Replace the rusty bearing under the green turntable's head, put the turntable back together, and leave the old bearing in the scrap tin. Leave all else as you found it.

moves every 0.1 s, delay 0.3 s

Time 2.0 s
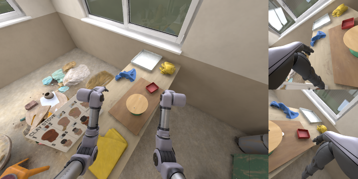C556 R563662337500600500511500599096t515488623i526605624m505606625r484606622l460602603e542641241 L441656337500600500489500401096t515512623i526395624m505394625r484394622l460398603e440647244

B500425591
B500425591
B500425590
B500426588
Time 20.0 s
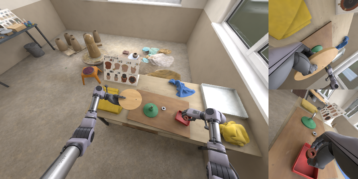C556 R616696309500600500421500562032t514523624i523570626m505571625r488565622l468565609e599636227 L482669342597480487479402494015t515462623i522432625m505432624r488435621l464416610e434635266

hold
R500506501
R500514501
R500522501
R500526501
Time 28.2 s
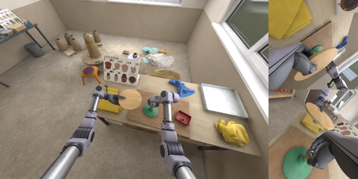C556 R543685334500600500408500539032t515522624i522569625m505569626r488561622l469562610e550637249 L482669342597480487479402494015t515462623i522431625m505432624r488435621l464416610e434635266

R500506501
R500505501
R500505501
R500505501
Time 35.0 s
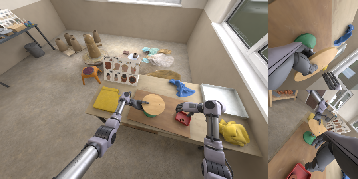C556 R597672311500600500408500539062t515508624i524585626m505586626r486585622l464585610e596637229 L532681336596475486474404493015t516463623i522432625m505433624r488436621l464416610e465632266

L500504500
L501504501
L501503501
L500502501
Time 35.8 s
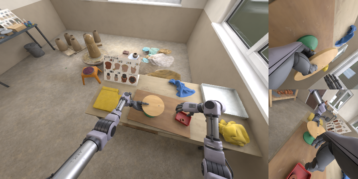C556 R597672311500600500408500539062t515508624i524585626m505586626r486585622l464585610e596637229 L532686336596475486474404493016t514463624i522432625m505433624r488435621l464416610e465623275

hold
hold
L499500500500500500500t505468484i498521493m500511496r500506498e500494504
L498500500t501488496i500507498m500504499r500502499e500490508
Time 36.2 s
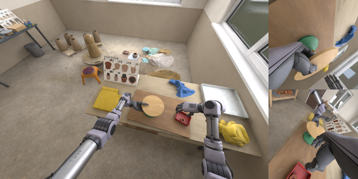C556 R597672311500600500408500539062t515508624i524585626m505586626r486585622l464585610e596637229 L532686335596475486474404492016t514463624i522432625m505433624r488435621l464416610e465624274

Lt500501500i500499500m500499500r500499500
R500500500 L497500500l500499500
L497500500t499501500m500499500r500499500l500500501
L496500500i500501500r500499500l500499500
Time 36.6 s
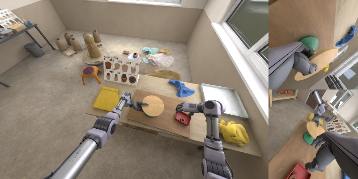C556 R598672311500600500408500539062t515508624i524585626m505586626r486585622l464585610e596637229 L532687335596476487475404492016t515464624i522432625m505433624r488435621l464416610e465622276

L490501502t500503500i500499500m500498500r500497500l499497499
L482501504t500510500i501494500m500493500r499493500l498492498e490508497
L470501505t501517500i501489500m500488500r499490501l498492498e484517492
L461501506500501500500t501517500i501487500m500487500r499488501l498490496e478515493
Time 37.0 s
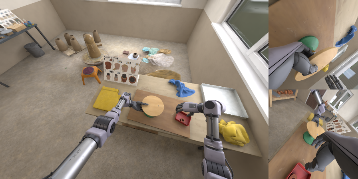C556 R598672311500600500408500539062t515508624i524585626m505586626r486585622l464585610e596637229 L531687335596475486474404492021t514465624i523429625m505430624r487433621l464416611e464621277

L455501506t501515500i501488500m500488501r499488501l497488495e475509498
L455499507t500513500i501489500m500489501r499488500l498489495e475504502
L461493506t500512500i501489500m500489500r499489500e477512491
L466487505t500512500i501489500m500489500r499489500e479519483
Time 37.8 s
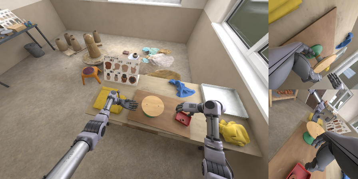C556 R598672311500600500408500539062t515508624i524585626m505586626r486585622l464585610e596637229 L502683340596476486474404493078t515496624i525403625m505404625r485407622l460398603e447633269

L491481502i500503500m500503500
L497491501i500503500m500503500
Lm500502500
hold
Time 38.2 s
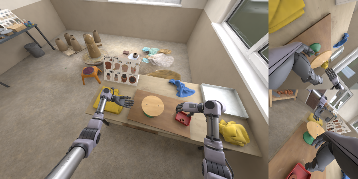C556 R597672311500600500408500539062t515508624i524585626m505586626r486585622l464585610e596637229 L494671341596476486475404493083t515501624i525403625m505403625r485406622l460398603e441637264

Lm500501500
hold
hold
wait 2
Ll500501500
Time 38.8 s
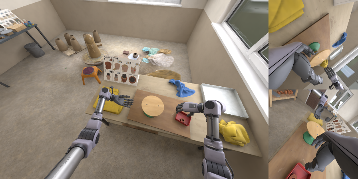C556 R598672311500600500408500539062t515508624i524585626m505586626r486585622l464585610e596637229 L494669341596475486474404492080t515501624i525405625m505406625r485406622l460398603e441637264

Ll500501501
Ll500502501
Ll500502501
hold
Ll500502501
Ll500502501
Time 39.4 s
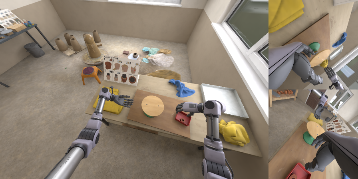C556 R598672311500600500408500539062t515508624i524585626m505586626r486585622l464585610e596637229 L494669341596475486474404492080t515501624i525405625m505406625r485406622l461400604e441637264

Ll501502501
hold
Ll500502501
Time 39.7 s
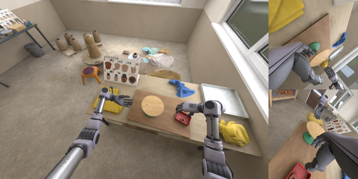C556 R598672311500600500408500539062t515508624i524585626m505586626r486585622l464585610e596637229 L494669341596475486474404492080t515501624i525405625m505406625r485406622l461402605e441637264

Ll501503501
hold
Ll500502501
done
